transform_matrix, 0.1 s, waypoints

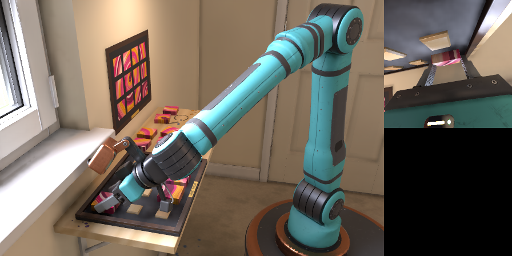R 704 319 871, 76 -17 -63, 22 98 0, 61. Camera 495 991 1372, 1 -91 -42, -100 -1 0
matrix: -0.612 0.217 0.760 0.704 0.137 0.976 -0.168 0.319 -0.779 0.001 -0.627 0.871; gripper: 0.061

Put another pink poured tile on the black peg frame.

matrix: -0.614 0.218 0.759 0.704 0.134 0.976 -0.172 0.319 -0.778 -0.003 -0.629 0.881
